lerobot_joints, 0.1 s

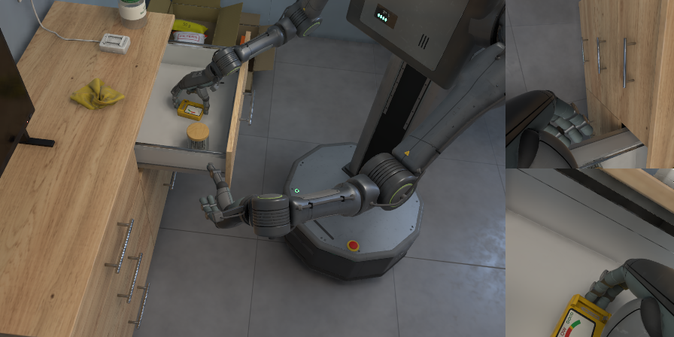R joints -11 23 99 -8 -63 65, 443 -517 612, 10 5 -99, 58 -82 2, 89, tips 18 2 149, 28 110 149, 7 109 149, -12 51 67, -26 49 61. L joints 47 4 65 54 -96 96, 729 -21 931, -19 -97 -14, -21 -10 97, 90, tips 18 -2 148, 25 -110 149, 5 -109 149, -15 -110 145, -33 -112 128. Torso joints 742. Camera 1109 498 1863, -43 -43 -80, -77 64 7
{"right_j1.pos": -11.2, "right_j2.pos": 22.9, "right_j3.pos": 99.0, "right_j4.pos": -8.2, "right_j5.pos": -62.7, "right_j6.pos": 65.2, "right_grip.pos": 78, "right_thumb_x.pos": 18.3, "right_thumb_y.pos": 1.8, "right_thumb_z.pos": 148.6, "right_index_x.pos": 28.5, "right_index_y.pos": 109.5, "right_index_z.pos": 149.1, "right_middle_x.pos": 7.1, "right_middle_y.pos": 108.7, "right_middle_z.pos": 149.0, "right_ring_x.pos": -12.4, "right_ring_y.pos": 51.4, "right_ring_z.pos": 66.8, "right_little_x.pos": -26.0, "right_little_y.pos": 49.4, "right_little_z.pos": 60.7, "left_j1.pos": 47.3, "left_j2.pos": 4.2, "left_j3.pos": 64.6, "left_j4.pos": 53.9, "left_j5.pos": -96.0, "left_j6.pos": 96.1, "left_grip.pos": 79, "left_thumb_x.pos": 17.8, "left_thumb_y.pos": -1.9, "left_thumb_z.pos": 148.0, "left_index_x.pos": 25.4, "left_index_y.pos": -109.6, "left_index_z.pos": 149.5, "left_middle_x.pos": 5.1, "left_middle_y.pos": -109.4, "left_middle_z.pos": 149.5, "left_ring_x.pos": -14.7, "left_ring_y.pos": -110.1, "left_ring_z.pos": 144.9, "left_little_x.pos": -32.9, "left_little_y.pos": -111.7, "left_little_z.pos": 127.9, "t1.pos": 741.9}

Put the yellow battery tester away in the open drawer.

{"right_j1.pos": -11.7, "right_j2.pos": 24.8, "right_j3.pos": 104.3, "right_j4.pos": -6.2, "right_j5.pos": -67.5, "right_j6.pos": 65.0, "right_grip.pos": 92, "right_thumb_x.pos": 18.3, "right_thumb_y.pos": -7.2, "right_thumb_z.pos": 147.6, "right_index_x.pos": 28.5, "right_index_y.pos": 118.5, "right_index_z.pos": 149.0, "right_middle_x.pos": 7.1, "right_middle_y.pos": 118.7, "right_middle_z.pos": 149.0, "right_ring_x.pos": -12.4, "right_ring_y.pos": 50.4, "right_ring_z.pos": 69.8, "right_little_x.pos": -26.0, "right_little_y.pos": 48.4, "right_little_z.pos": 64.7, "left_j1.pos": 47.3, "left_j2.pos": 4.2, "left_j3.pos": 64.6, "left_j4.pos": 53.9, "left_j5.pos": -96.0, "left_j6.pos": 96.1, "left_grip.pos": 79, "left_thumb_x.pos": 17.9, "left_thumb_y.pos": -2.0, "left_thumb_z.pos": 148.0, "left_index_x.pos": 25.4, "left_index_y.pos": -109.8, "left_index_z.pos": 149.4, "left_middle_x.pos": 5.2, "left_middle_y.pos": -109.6, "left_middle_z.pos": 149.5, "left_ring_x.pos": -14.6, "left_ring_y.pos": -110.1, "left_ring_z.pos": 144.2, "left_little_x.pos": -32.7, "left_little_y.pos": -111.4, "left_little_z.pos": 127.5, "t1.pos": 742.1}
